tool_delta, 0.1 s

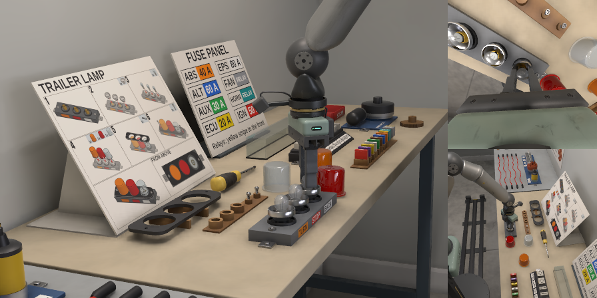R 144 365 1288, 0 100 0, -16 0 99, 23. Camera 425, -1 23 97, 100 4 0

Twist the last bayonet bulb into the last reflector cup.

R500501501500500500511
